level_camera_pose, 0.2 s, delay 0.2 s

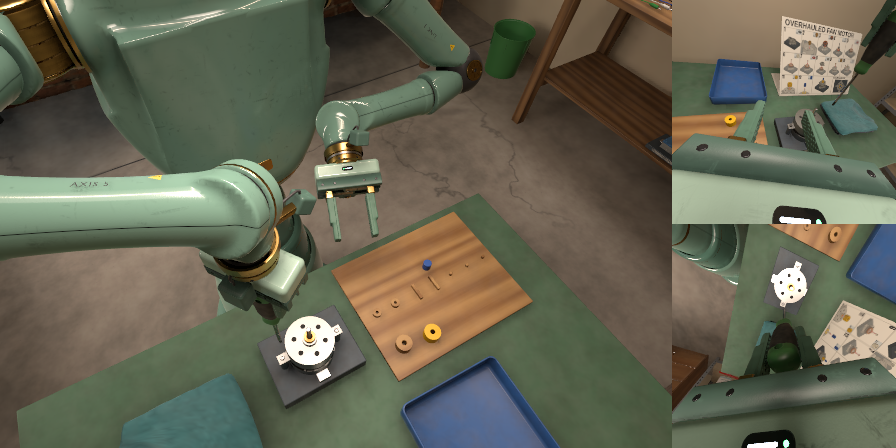R -89 509 232, 2 100 2, 90 -1 -44, 33. L 35 585 394, 14 33 -93, -99 1 -15, 52. Base. Camera 820, 0 82 57, 100 0 0
R478627308502600502590499456033 L509646349514533407401501485052 B500500500

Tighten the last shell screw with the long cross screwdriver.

R476638307500600502599500512023
